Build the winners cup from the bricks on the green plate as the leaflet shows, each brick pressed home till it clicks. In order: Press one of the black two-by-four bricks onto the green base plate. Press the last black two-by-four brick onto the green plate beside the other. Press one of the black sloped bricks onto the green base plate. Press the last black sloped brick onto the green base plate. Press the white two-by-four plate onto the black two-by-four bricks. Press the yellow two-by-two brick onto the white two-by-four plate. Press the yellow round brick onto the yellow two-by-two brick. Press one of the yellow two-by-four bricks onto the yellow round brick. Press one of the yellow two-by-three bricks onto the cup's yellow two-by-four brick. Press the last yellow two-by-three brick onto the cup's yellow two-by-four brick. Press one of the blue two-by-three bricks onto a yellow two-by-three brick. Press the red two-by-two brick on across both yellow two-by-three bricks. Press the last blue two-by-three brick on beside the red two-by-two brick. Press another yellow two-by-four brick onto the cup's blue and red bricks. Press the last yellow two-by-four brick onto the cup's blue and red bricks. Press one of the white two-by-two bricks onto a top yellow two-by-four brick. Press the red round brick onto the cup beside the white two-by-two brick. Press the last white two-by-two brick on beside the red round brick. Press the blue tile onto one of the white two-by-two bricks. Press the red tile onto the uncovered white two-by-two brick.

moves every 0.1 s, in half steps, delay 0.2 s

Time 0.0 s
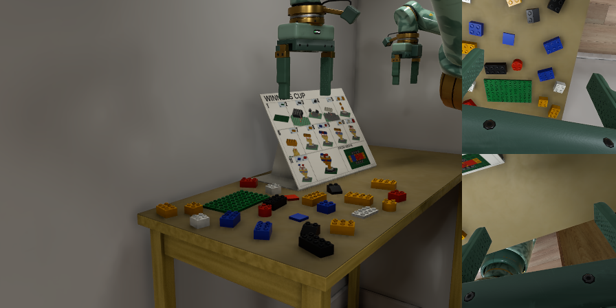C511 R645512607500600500576500565110e707483578 L536511452499600500424499435110e562453384

hold
L500500498
L493502495502500498500
R500498498 L484506489506502499500
L473514483509504497500
L465522478511506496500
L459532477513508496500
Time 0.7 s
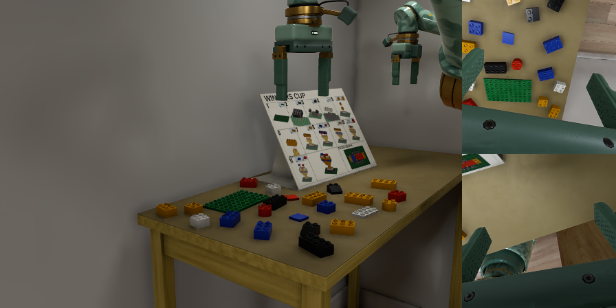C511 R645513607500600500576500565110e707483578 L534512451500600502424501435110e561455382

L455546478515510495500e468582464
L454560484516516493500e459600470
L456574494514522492500e454608484
L464586510511526494500e451610504
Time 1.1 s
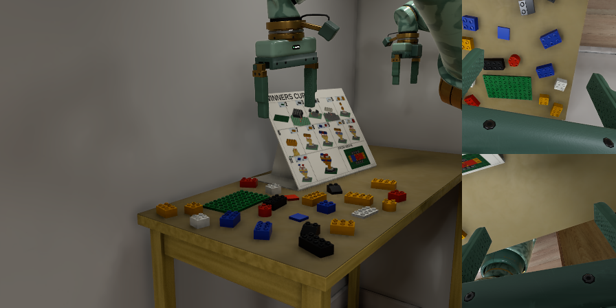C511 R645512607500600500576500565110e707483578 L525519446504599512421511440110e555469375

L472598530511532494500e448614521
L481602551509540495500e444612541
L491598572506546499500e443606561
L503592586504550503500e450596576
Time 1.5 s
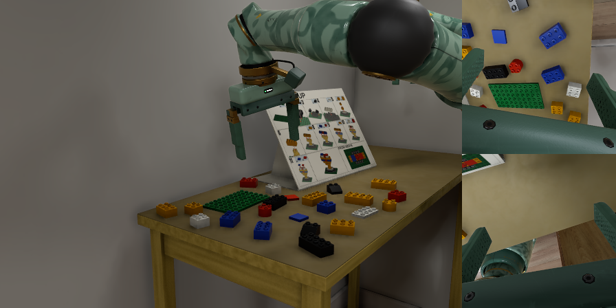C511 R645512607500600500576500565110e707483578 L516538448514597520412521458110e545494374

R502500500 L513580600501556506500e453580593
L520568605498558510500e459560605
L524552608497558516500e466542610
L525538602497556520500e475528607
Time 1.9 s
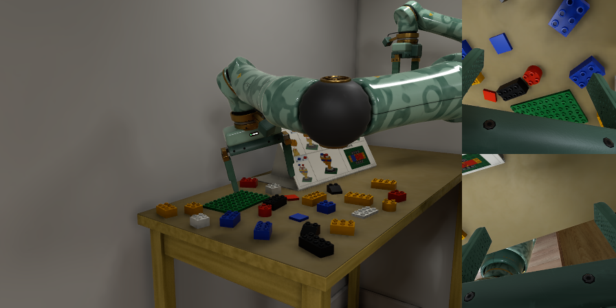C511 R645512607500600500576500565110e707483578 L516558466521596516403522495110e533515391

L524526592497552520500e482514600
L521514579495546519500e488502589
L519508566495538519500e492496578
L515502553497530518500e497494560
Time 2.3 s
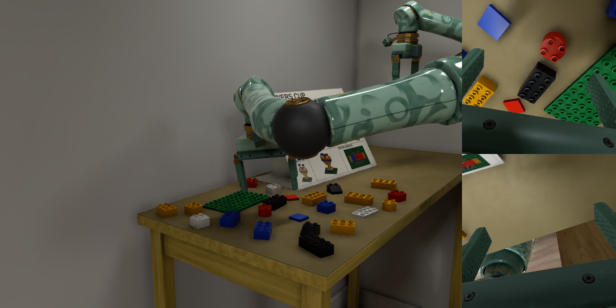C511 R645513607500600500576500565110e707483578 L521568488514599505407511535110e527521415

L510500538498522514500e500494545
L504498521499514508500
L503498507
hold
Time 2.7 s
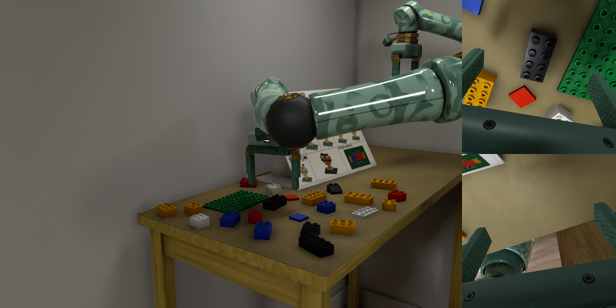C511 R645512607500600500576500565110e707483578 L524569500502600499417502556110e526520429

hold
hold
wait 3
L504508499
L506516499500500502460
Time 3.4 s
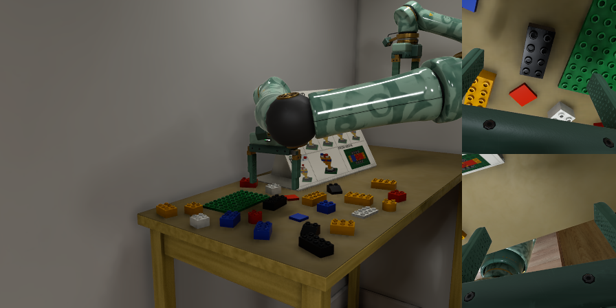C511 R645513607500600500576500565110e707483578 L524569501501600499419501558110e526520430

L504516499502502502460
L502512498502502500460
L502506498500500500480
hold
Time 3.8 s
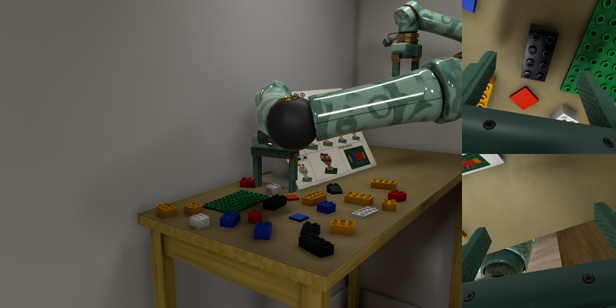C511 R645513607500600500576500565110e707483578 L525572501500600500419500559071e527522429

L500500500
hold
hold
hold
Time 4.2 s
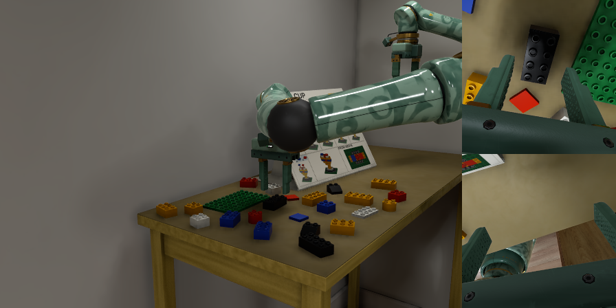C511 R645513607500600500576500565110e707483578 L525573501500600500419500559051e527522429

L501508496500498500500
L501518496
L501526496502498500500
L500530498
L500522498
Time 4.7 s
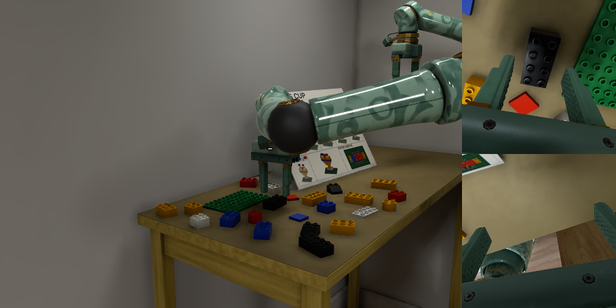C511 R645512607500600500576500565110e707483578 L525575501500600500419500558051e527523429

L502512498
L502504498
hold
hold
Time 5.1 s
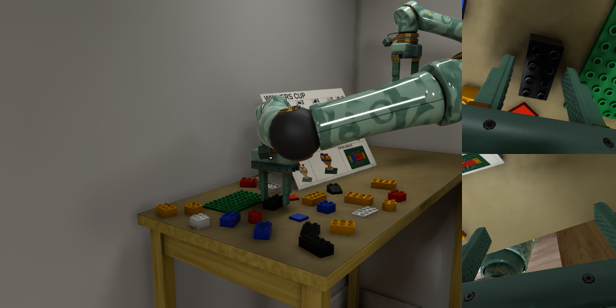C511 R645513607500600500576500565110e707483578 L525580500500600500418500557051e528526428

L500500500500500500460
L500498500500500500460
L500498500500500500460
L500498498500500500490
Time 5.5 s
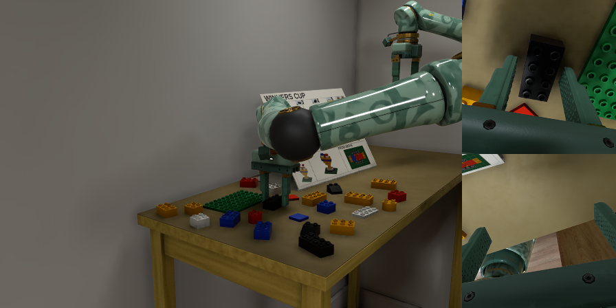C511 R645512607500600500576500565110e707483578 L525580500500600500418500558032e528526428

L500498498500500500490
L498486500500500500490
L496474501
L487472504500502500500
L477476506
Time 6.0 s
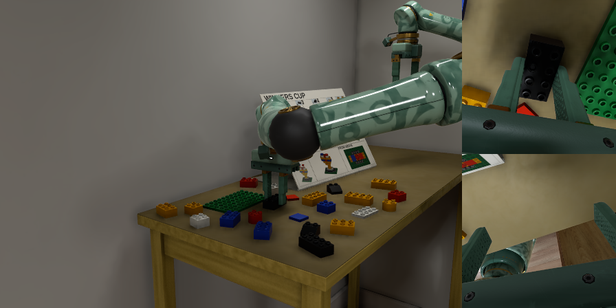C511 R645513607500600500576500565110e707483578 L525579500500600500418500558030e528525428

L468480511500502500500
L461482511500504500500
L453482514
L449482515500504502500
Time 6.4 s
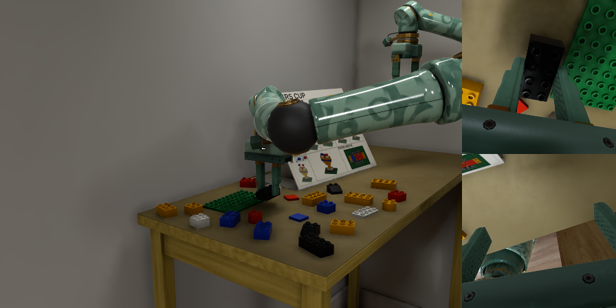C511 R645512607500600500576500565110e707483578 L520574502500600500419500559030e527523430

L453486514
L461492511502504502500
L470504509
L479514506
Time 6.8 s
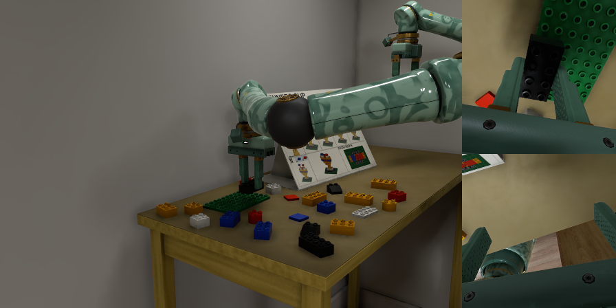C511 R645513607500600500576500565110e707483578 L510570505500600500421501561030e527521435

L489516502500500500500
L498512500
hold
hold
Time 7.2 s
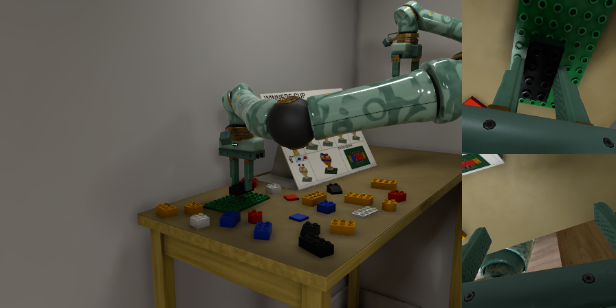C511 R645513607500600500576500565110e707483578 L505573506500600500421500562030e528522438

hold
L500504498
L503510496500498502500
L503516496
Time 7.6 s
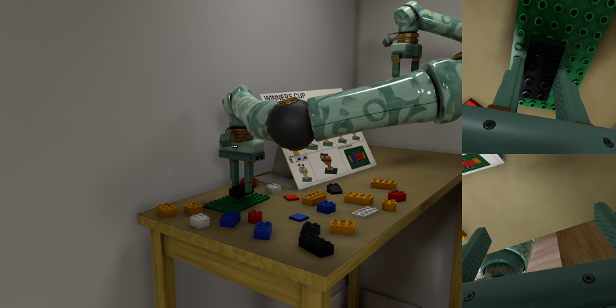C511 R645512607500600500576500565110e707483578 L505574506500600500421500562030e528523438

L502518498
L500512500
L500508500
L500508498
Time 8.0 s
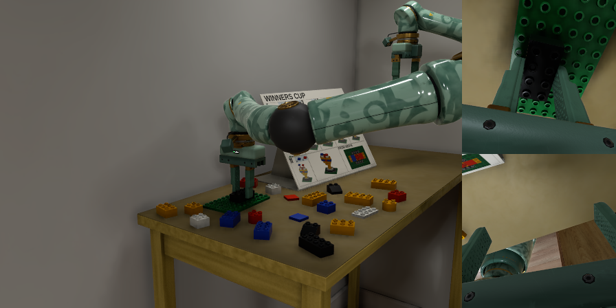C511 R645512607500600500576500565110e707483578 L505577506499600500421499561030e528525438

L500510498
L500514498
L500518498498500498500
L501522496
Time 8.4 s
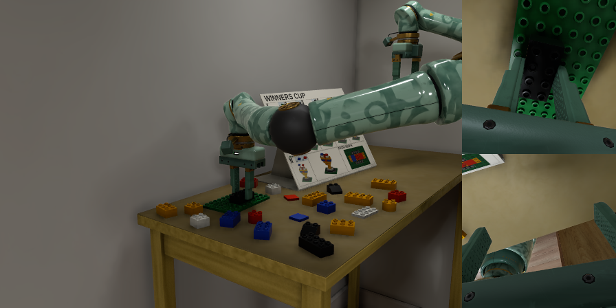C511 R646512607500600500576500565110e707483578 L505578506499600500421499561030e529525438

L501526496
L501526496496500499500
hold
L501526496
